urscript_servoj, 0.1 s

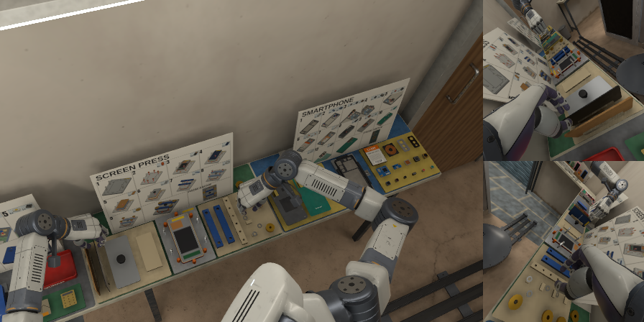R joints 48 55 -58 101 97 -67 -56, 476 -200 119, 0 0 -100, 0 100 0, 9, tips 15 29 124, 16 64 126, 6 43 74, -10 40 66, -21 40 59. L joints 47 46 -47 76 96 -80 -74, 554 270 99, 0 0 -100, 0 100 0, 16, tips 15 -31 124, 23 -62 125, 6 -62 125, -10 -40 66, -21 -39 60. Torso joints 813. Base. Camera -12 158 1404, 44 -27 -86, -40 -91 8
servoj([0.8354, 0.9592, -1.0126, 1.7645, 1.6921, -1.1771, -0.9845]) # right
rq_move(230) # right
set_thumb([0.015, 0.029, 0.124]) # right
set_index([0.016, 0.064, 0.126]) # right
set_middle([0.006, 0.043, 0.074]) # right
set_ring([-0.010, 0.040, 0.066]) # right
set_little([-0.021, 0.040, 0.059]) # right
servoj([0.8259, 0.8003, -0.8209, 1.3199, 1.6757, -1.4037, -1.2984]) # left
rq_move(212) # left
set_thumb([0.015, -0.031, 0.124]) # left
set_index([0.023, -0.062, 0.125]) # left
set_middle([0.006, -0.062, 0.125]) # left
set_ring([-0.010, -0.040, 0.066]) # left
set_little([-0.021, -0.039, 0.060]) # left
set_torso([0.813])
set_base([0.000, 0.000, 0.0000])

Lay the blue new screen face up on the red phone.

rq_move(229) # right
set_index([0.015, 0.065, 0.126]) # right
set_ring([-0.010, 0.040, 0.065]) # right
servoj([0.8086, 0.7853, -0.8245, 1.2887, 1.6684, -1.3883, -1.3280]) # left
set_middle([0.006, -0.063, 0.125]) # left
set_base([0.000, 0.000, 0.0001])
